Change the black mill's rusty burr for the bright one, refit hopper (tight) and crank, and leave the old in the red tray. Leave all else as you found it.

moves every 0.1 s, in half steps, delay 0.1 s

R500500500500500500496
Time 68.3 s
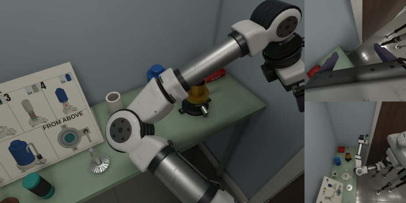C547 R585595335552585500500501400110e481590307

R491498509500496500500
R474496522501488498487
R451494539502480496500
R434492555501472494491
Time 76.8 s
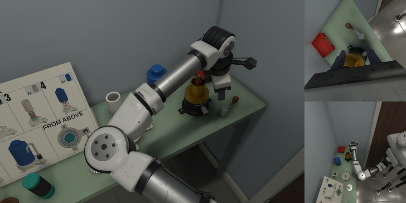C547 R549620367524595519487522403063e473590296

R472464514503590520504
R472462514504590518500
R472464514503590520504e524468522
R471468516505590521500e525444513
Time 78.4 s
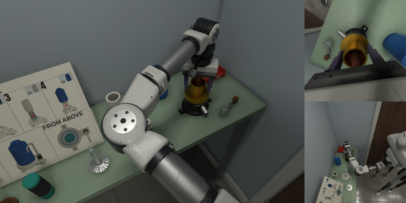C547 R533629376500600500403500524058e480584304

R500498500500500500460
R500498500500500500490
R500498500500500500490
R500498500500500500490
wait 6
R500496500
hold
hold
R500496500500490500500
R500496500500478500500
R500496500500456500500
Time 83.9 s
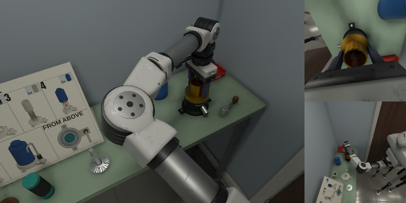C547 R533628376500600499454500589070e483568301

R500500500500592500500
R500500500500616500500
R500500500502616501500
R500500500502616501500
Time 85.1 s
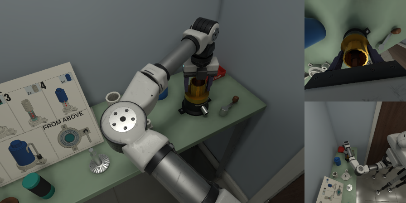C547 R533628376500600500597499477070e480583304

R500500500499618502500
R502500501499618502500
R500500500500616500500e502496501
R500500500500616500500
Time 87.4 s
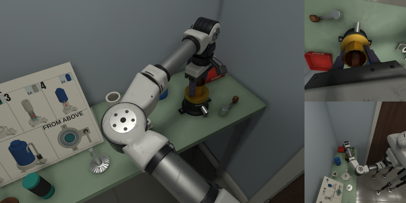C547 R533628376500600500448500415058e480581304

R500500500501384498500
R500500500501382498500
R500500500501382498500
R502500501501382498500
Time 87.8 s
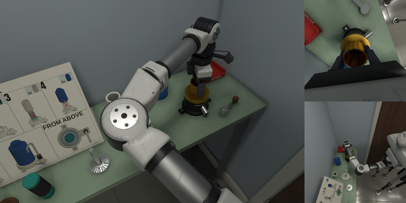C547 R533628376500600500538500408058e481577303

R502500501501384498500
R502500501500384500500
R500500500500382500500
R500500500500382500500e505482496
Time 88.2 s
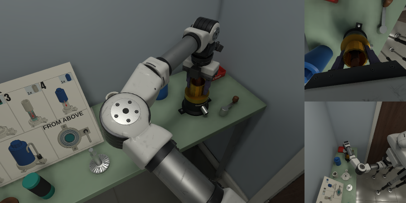C547 R533628376500600500590500456058e482572301

R500500500500384500500e500502500
R502500501500384500500
R502500501500382500500e499504502
R502500501501382498500e496508500
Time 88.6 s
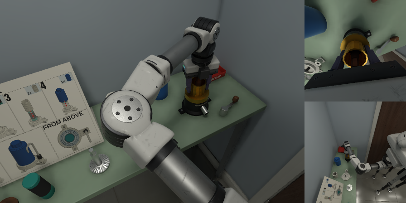C547 R533628376500600500593500537058e482571301

R500500500501382498500
R500500500501384498500e497508501
R500500500501384498500
R502500501501382498500
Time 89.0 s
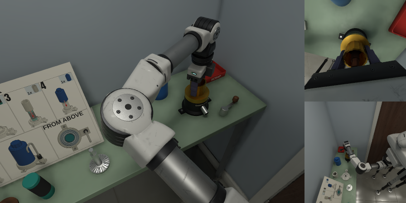C547 R533628376499600500535501594058e482572302

R502500501501382498500e506478494
R500500500501390498512
R500500500501430498500
R500500500500472500500
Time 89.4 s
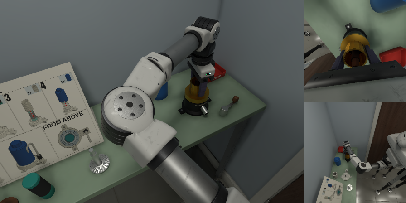C547 R533628376500600500458500591058e483567300

hold
hold
hold
hold
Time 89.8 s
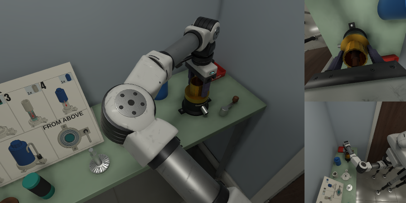C547 R533628376500600499454500589070e484567301

hold
R500500500502546501500
R500500500502592501500
R500502500500616500500
R500502500500616500500
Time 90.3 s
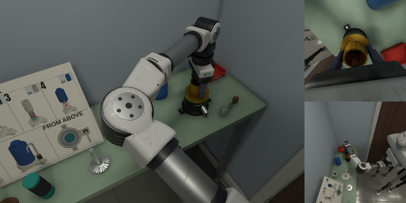C547 R533628376500600500503500600070e482571301

R500500500500616500500
R500500500499616502500
R500500500500618500500
R500500500500618500500
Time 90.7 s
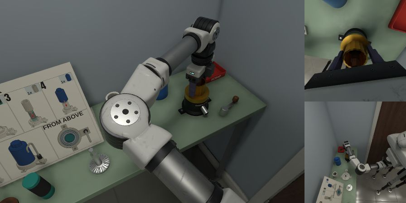C547 R533628376500600500583500556070e481576302

R500500500502616501500
R500500500502616501500e496528507
R500500500500618500500
R500502500499618502500
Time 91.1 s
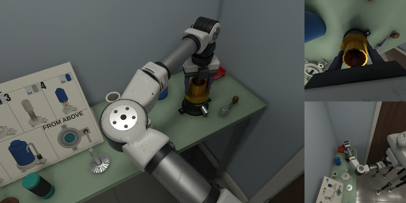C547 R533628376500600500599500487070e480581304

R500500500500616500500
R500500500500616500500
R500500500500616500500
R500500500500618500500
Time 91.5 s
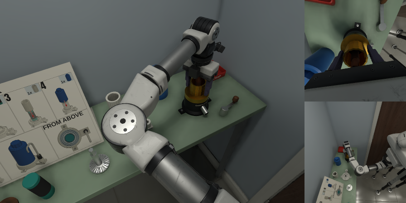C547 R533628376500600500549500413070e480585304

R500500500502618501500e499494497
R500500500502618501500
R500500500499616502500
R500502500499616502500
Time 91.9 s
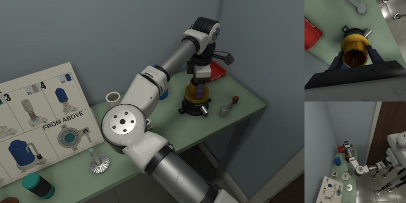C547 R533628376500600500478500402070e480585305

R500500500500618500500e498504499
R501500498500610500460e500482496
R500500500500572500460
R500500500500530500460
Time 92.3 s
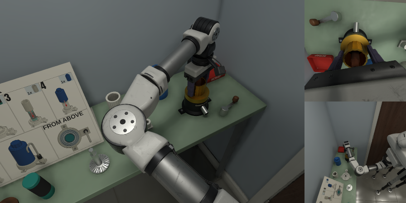C547 R533628376500600500420500441070e480584304

hold
R500500500500500500460
R500500500500500500490
R500500500500500500490
R500500500500500500490
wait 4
R500500500500454500500
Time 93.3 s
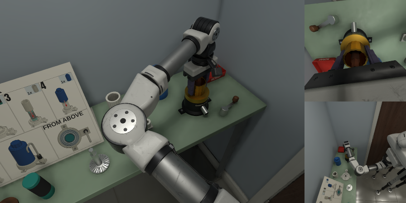C547 R533628376500600500418500443058e480584304

R500500500500408500500
R500500500500384500500
R500500500500382500500
R500500500501382498500
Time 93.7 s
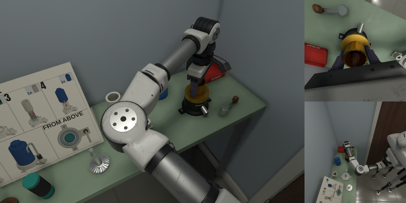C547 R533628376500600500467500406058e480580304

R501500498501384498500
R501500498500384500500
R502500501500382500500
R502500501500382500500
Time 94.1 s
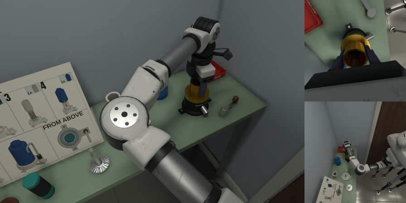C547 R533628376500600500547500412058e481575302

R502500501500384500500
R502500501500384500500
R502500501501382498500e501496498
R502500501501382498500
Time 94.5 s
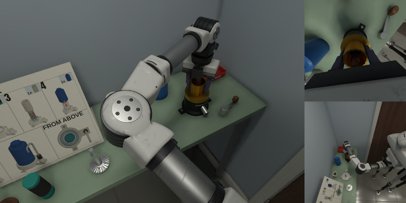C547 R533628376500600500597500476058e482571301

R502500501500384500500e499506502
R502500501500384500500e497508501
R502500501501384498500
R502500501501382498500e499496497
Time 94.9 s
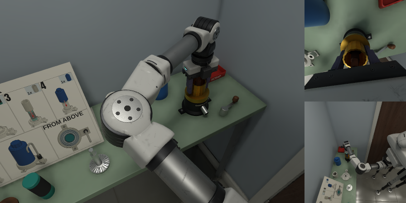C547 R533628376500600500583500555058e482571301

R502500501501382498500e497504501
R502500501501382498500
R502500501501384498500e497508501
R500500500501384498500e497508501
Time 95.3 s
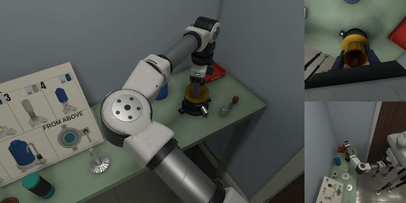C547 R533628376500600499514501599058e482571301

R500500500501390498512
R502500501501428498500
hold
hold
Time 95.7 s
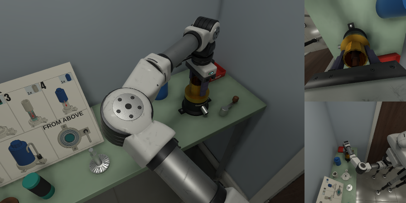C547 R533628376500600500454500589066e483570301

R497500501500500500500
hold
R500500500
hold
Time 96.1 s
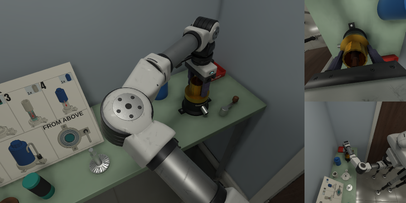C547 R533628376500600500453501589070e483570301

hold
R500498500502546501500
R500500500502592501500
R500500500500616500500
R500502500500618500500
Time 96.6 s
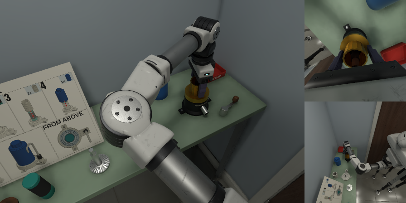C547 R533628376500600500503500600070e482573302

R500500500500618500500e493532508
R500500500501616503500
R500500500502616501500
R501500498500616500500
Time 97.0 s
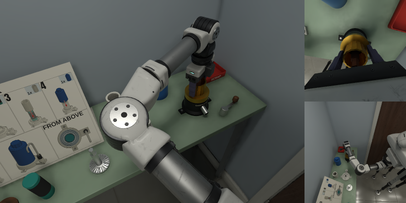C547 R533627376500600500576500565070e481578303

R498502499499616502500
R500500500499618502500
R502500501500618500500
R500500500500618500500
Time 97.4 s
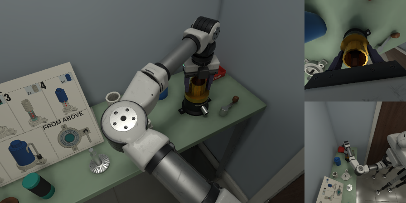C547 R533628376500600500599500487070e480582304

R500500500500616500500e499526506
R500500500500616500500e500516504
R500502500500616500500e501492498
R500500500502618501500
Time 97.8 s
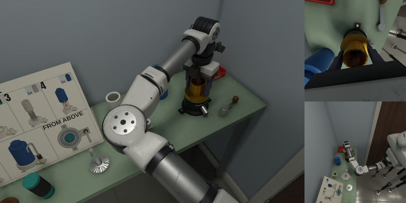C547 R533628376500600500549500413070e480584305

R500498500502618501500
R500500500500618500500
R500500500499616502500e502496501
R500500500500616500500e503484499
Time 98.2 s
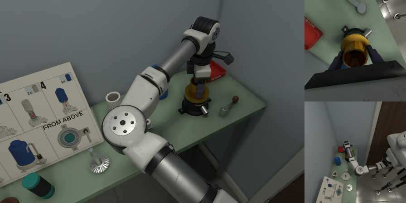C547 R533628376500600500478500402070e480585305

R500500500500616500500
R500500500500610500460
R500502500500572500460
R500500500500532500460
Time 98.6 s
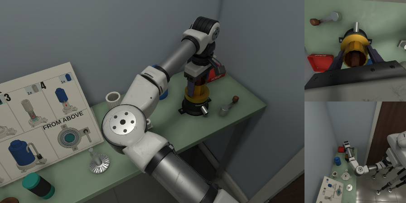C547 R533628376500600500420500440070e480585305

hold
R500500500500500500460
R500500500500498500490
R500500500500500500490
